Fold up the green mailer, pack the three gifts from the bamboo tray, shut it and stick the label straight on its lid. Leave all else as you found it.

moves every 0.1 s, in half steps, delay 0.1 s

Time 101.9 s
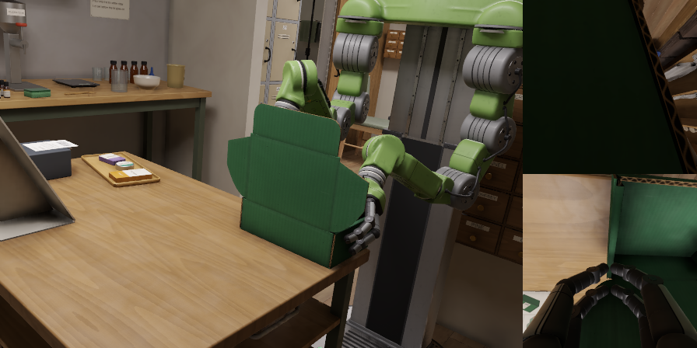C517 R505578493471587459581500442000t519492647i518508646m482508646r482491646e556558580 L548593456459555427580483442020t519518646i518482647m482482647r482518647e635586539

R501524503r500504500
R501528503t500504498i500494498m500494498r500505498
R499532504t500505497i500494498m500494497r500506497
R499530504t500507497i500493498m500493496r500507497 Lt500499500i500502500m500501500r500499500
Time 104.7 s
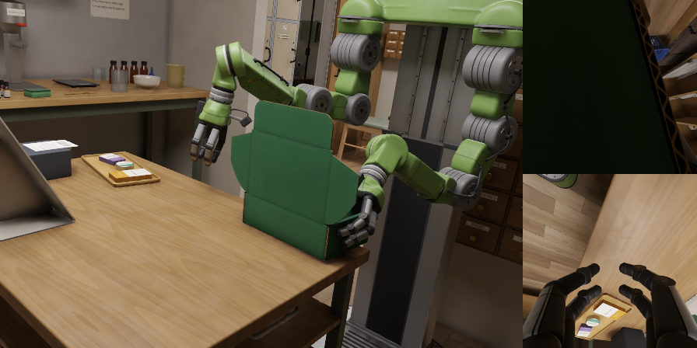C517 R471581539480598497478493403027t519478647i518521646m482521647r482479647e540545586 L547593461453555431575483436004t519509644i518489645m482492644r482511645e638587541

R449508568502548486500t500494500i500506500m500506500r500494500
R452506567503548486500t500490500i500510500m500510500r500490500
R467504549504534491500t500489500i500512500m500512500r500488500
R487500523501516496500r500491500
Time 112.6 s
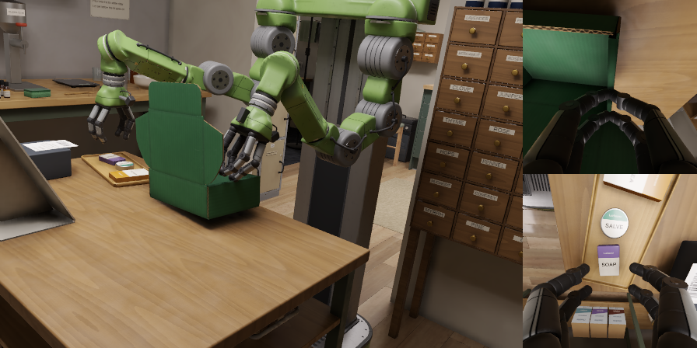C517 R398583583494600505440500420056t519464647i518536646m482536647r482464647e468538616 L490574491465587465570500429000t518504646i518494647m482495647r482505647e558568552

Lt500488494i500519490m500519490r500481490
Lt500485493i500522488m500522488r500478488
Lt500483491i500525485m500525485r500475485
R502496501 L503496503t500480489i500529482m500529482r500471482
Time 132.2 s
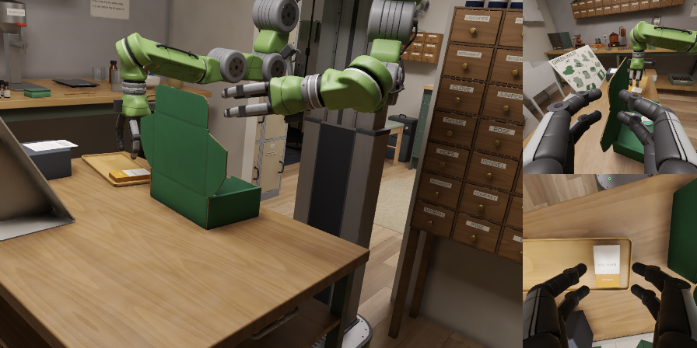C517 R421584550501600500560499420065t519460646i518540646m482541646r482459646e477527605 L490535476413528542546510588024t518520647i518480647m482480647r482520647e569522523

hold
hold
hold
hold
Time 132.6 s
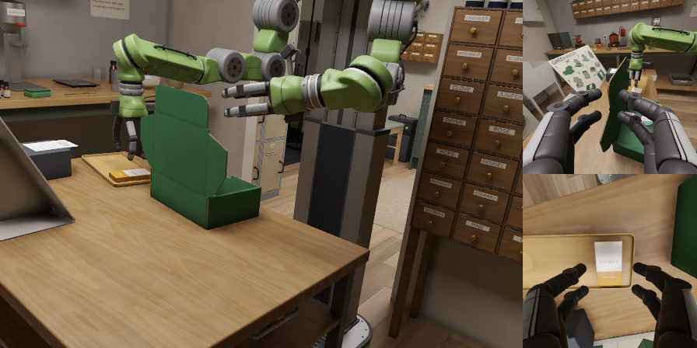C517 R421584550500600500560500420066t519459646i518541646m482541646r482459646e476527605 L490535476413527542546510588024t518520647i518480647m482480647r482520647e569522523

R499532502
R499558504
R500562504
R501544503
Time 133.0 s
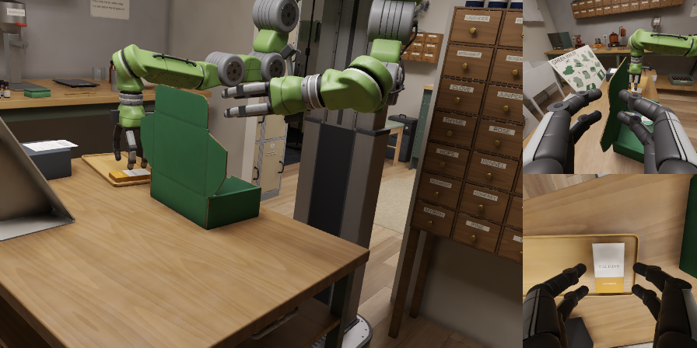C517 R421591550501600500560500420066t519459646i518541646m482541646r482459646e475530605 L490535476413527542546510588024t518520647i518480647m482480647r482520647e569522523

R501536503
R501530503
R501518503
hold
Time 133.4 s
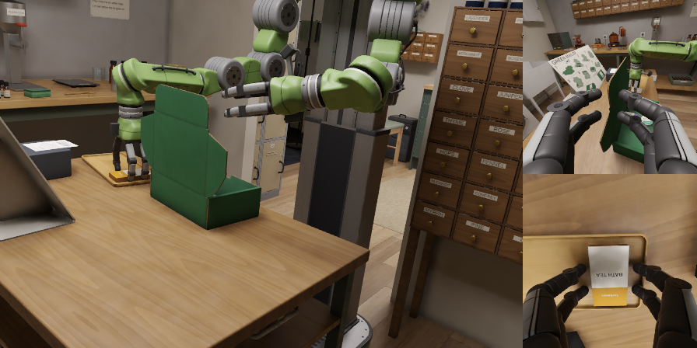C517 R421599550500600500560500420066t519459646i518541646m482541646r482459646e475533605 L490535476413527542546510588024t518520647i518480647m482480647r482520647e569522523

hold
Rt499503500i500497500m500497500r500503500
Rt499508500i500492500m500492500r500508500
Rt500501500i500498500m500498500r500502500
Rt500505499i500493499m500493499r500507499
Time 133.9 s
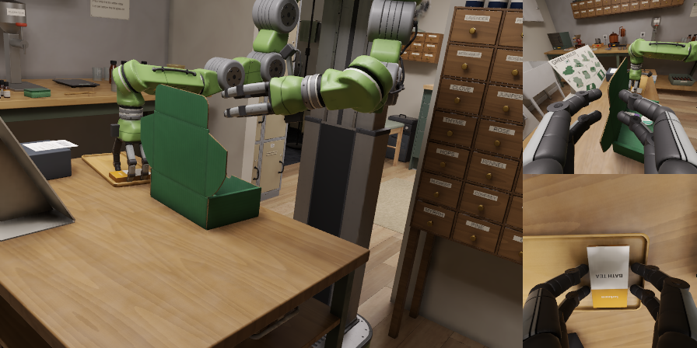C517 R421599550500600500560500420057t518464646i518537646m482537646r482463646e476534605 L490535476413527542546510588024t518520647i518480647m482480647r482520647e569522523

Rt500502500i500498500m500498500r500502500
Rt500504500i500495500m500495500r500505500
Rt500500501i500499500m500499500r500501500
Rt500504499i500492499m500492499r500507499
Rt500509498i500486497m500486497r500514497
Rt500512497i500483496m500483496r500517496
Rt500511498i500484497m500484497r500517497
hold
R501494503
R501474503
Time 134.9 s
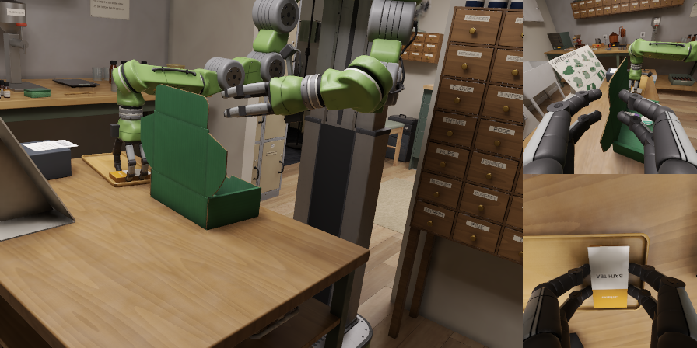C517 R421599550500600500560500420049t518467646i518532646m482532646r482467646e476534605 L490535476413527542546510588024t518520647i518480647m482480647r482520647e569522523

R502452501e497486497
R502440501e496484494
R501442503e496478494 Le499500497
R499460502
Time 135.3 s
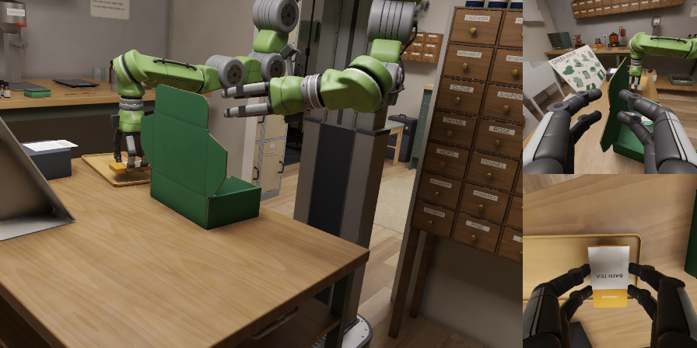C517 R421592550500600500560500420049t518467646i518532646m482532646r482467646e476532605 L490535476413527542546510588024t518520647i518480647m482480647r482520647e569522523

hold
hold
R501500503
R507496503
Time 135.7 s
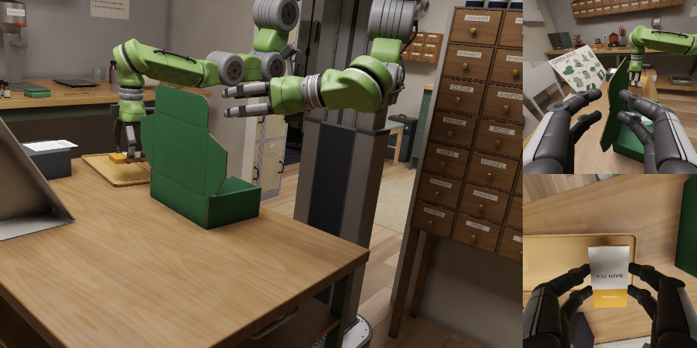C517 R421587550500600500560500420049t518467646i518532646m482532646r482467646e475529605 L490535476413527542546510588024t518520647i518480647m482480647r482520647e569522523

R542478502500496500500
R578458499500492500500
R595452489500490500500
R594460475500492500500
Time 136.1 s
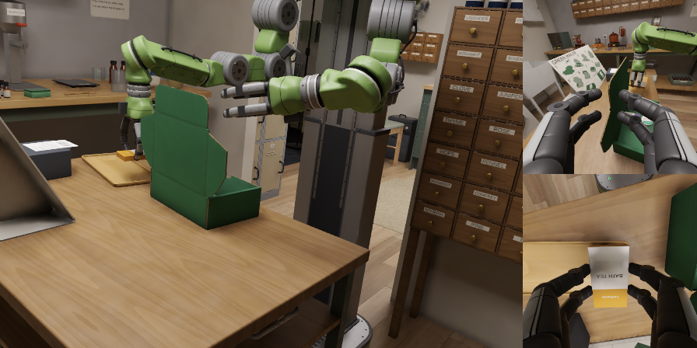C517 R428583550500600500562500422049t518467646i518532646m482532646r482467646e481529607 L490535476413528542546510588024t518520647i518480647m482480647r482520647e569522523

R591474457501494498500
R587484440501496498500
R581492423501496498500
R577498415
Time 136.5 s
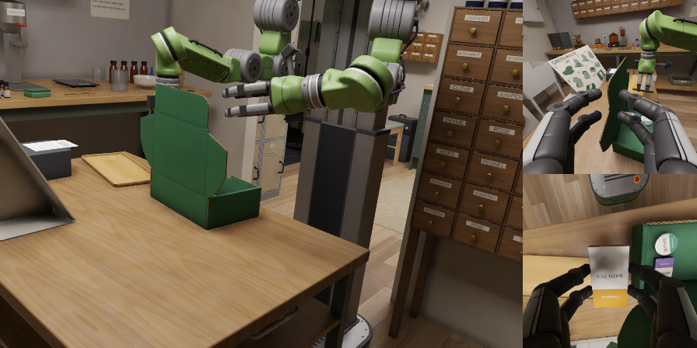C517 R447577542500600500566500425049t518467646i518532646m482532646r482467646e489526606 L490535476413527542546510588024t518520647i518480647m482480647r482520647e569522523

R578502413
R580502414498498499500
R578500413498496499500
R576502414
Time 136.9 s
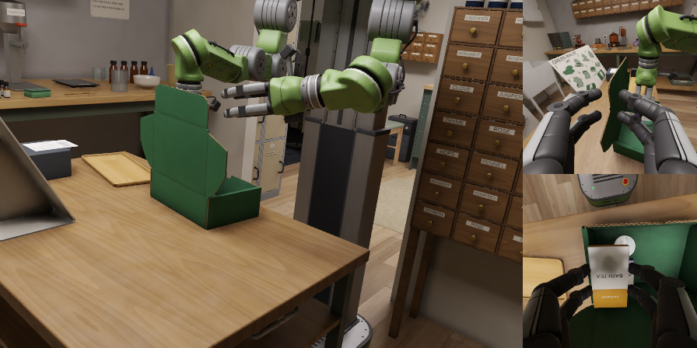C517 R463577524500600501567501426049t518467646i518532646m482532646r482467646e492523595 L490535475413527542546510588024t518520647i518480647m482480647r482520647e569522523

R567512424498498499500
R555526438e515502448 Le497498497
R536544458
R520560478
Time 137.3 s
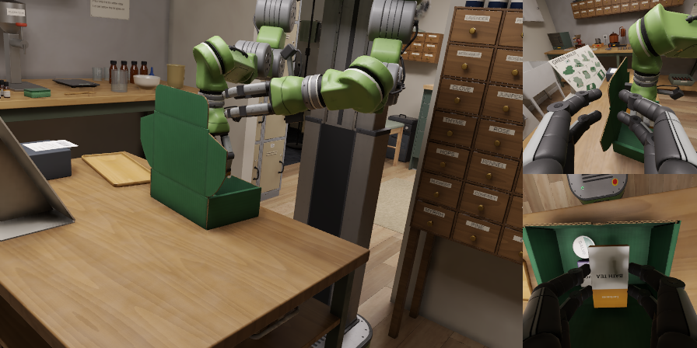C517 R477580507500600501568501427049t518467646i518532646m482532646r482467646e496520582 L490535475413527542546510588024t518520647i518480647m482480647r482520647e569522523

R507566492
R501566503
R498550506497498501500
R498534506
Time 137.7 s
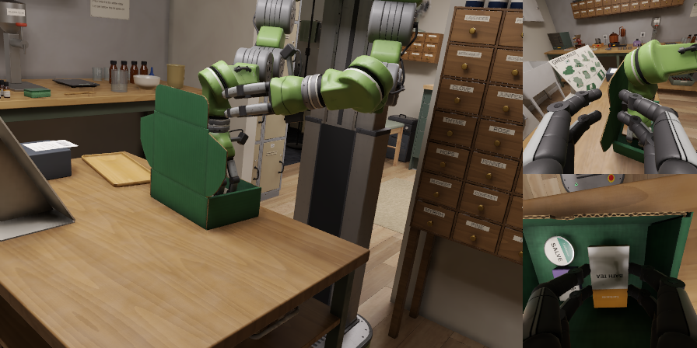C517 R480593504500600501568500427049t518467646i518532646m482532646r482467646e497525579 L490535476413527542546510588024t518520647i518480647m482480647r482520647e569522523

R499520504
R499518502t500508499i500489498m500488498r500512498
Rt500503500i500496500m500496500r500504500
Rt500499500i500501500m500501500r500499500
